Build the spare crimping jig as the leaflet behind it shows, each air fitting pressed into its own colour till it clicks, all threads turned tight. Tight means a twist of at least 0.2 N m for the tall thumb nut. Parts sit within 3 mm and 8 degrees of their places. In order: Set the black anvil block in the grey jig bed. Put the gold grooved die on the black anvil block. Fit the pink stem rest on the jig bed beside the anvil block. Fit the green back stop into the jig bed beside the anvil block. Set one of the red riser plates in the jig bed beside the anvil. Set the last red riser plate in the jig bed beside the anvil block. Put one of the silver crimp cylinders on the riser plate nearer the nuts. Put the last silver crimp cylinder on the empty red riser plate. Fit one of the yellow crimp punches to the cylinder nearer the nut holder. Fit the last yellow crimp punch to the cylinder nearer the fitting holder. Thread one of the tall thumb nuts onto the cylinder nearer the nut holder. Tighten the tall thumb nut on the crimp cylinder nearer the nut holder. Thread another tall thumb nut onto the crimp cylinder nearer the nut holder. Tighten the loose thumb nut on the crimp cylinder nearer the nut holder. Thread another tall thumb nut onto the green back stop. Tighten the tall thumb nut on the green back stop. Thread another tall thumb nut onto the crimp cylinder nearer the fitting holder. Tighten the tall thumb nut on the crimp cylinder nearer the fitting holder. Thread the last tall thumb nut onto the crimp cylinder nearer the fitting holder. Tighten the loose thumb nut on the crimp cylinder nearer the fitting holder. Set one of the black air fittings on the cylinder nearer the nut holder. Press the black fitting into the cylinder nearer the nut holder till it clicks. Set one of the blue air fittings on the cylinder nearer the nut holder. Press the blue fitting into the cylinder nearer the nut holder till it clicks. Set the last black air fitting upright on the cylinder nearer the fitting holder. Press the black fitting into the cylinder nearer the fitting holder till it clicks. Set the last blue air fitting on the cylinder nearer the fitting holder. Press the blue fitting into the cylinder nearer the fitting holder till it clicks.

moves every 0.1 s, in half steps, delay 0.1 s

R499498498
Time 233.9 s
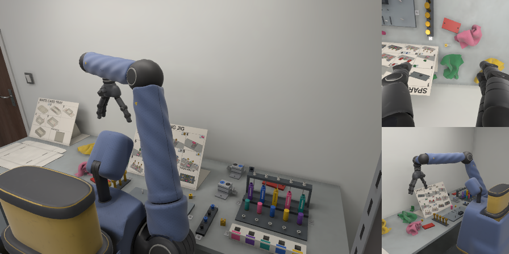C522 R398605551500600499409500543152t500408677i515590678m485590678e459537455

R499496498
R499490498e501494502
R500482497e502484503
R500474497e504476505
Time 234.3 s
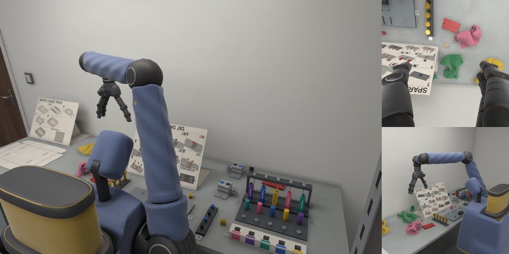C522 R398604552500600499410500543152t500408677i515590678m485590678e459536455

R499468498e502470503
R499460498e500462503
R499452498e496458501
R499446498e489456496
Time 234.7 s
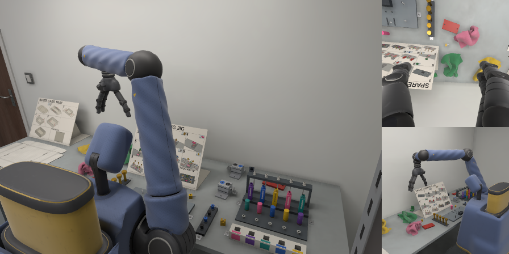C522 R398596551500600499410500543152t500408677i515590678m485590678e459530455

R499446498e488456494
R498452497e494458499
R498456497e501458504
R499454498e500458503
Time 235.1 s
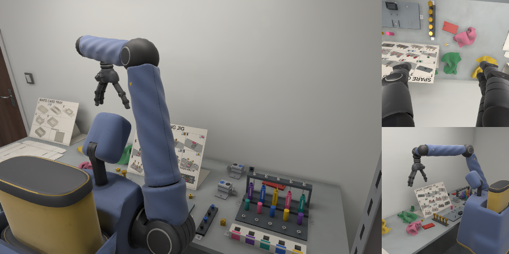C522 R398586551500600499410500543152t500408677i515590678m485590678e457520453

R499452498e497458500
R498454497e501458502
R499456496e502458503
R500458497e504458505
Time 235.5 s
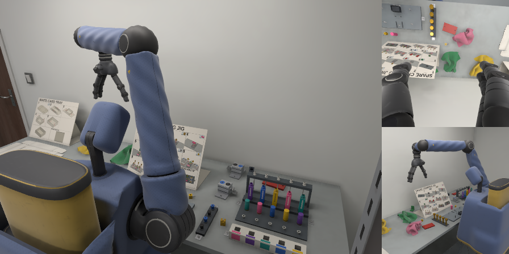C522 R398577551500600499410500543152t500408677i515590678m485590678e457511453

R499456498e500458503
R499456498e500458503
R499454498e498458501
R499454498e500458503
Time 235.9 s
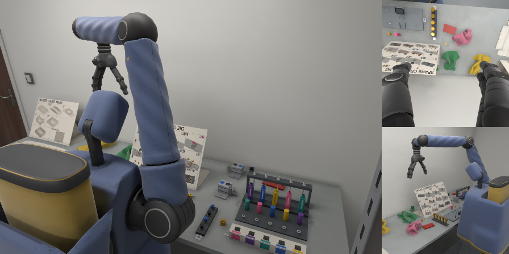C522 R398568551500600499410500543152t500408677i515590678m485590678e457502453

R499456498e504458505
R499454498e502458503
R500456497e502458503
R499454496e498458501
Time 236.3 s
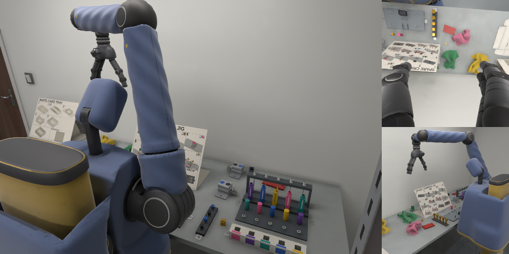C522 R398558552500600499410500543152t500408677i515590678m485590678e457493453

R498456497e501458504
R498456497e501458504
R499456498e500458503
R499454498e498458501
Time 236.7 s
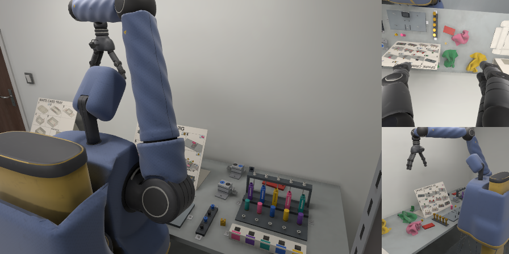C522 R398549551500600499410500543152t500408677i515590678m485590678e457484454

R499452498e498458501
R499454496e502458503
R499456496e501458504
R499454498e498458501
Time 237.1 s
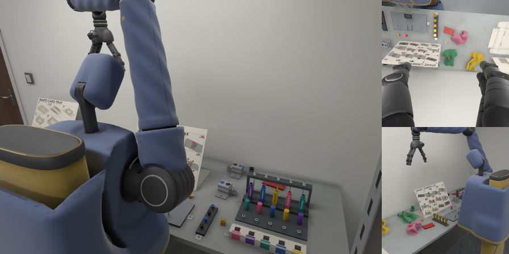C522 R398540551500600499410500543152t500408677i515590678m485590678e457475453

R499454498e498458501
R498456497e501458504
R499458498e504458505
R499460498e508458507
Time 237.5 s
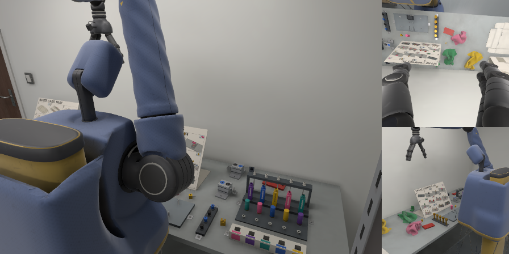C522 R398531551500600499410500543152t500408677i515590678m485590678e457466453

R500466497e515460513
R500474497e513470510
R500484497e504484505
R498492497e498496501
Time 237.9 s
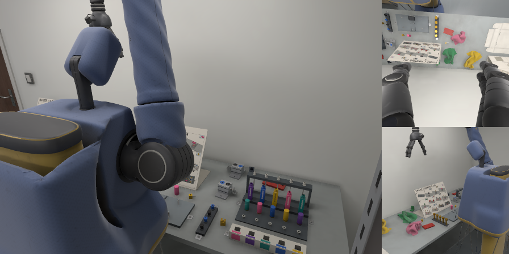C522 R398525552500600499410500543152t500408677i515590678m485590678e460457455

R498494497
hold
hold
hold
R499494498
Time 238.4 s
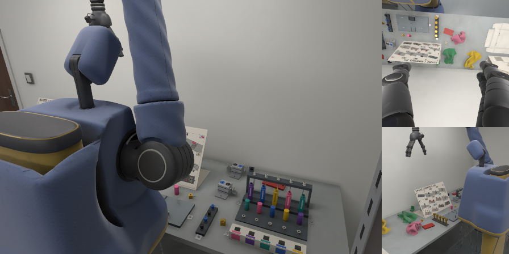C522 R398525551500600499410500543152t500408677i515590678m485590678e460456455

R498488497e498492501
R498480497e501482504
R499472498e504474505
R500466497e501468504
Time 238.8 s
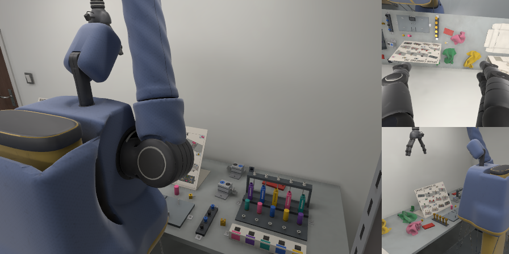C522 R398522551500600499410500543152t500408677i515590678m485590678e459454455

R500458497e498462501
R498450497e493458498
R498442497e485456494
R498446497e488456497
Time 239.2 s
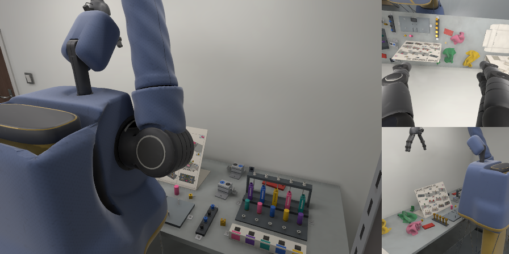C522 R398513552500600499410500543152t500408677i515590678m485590678e459447454

R498452497e494458499
R499458498e501460504
R499458498e501460504
R499456498e500458503
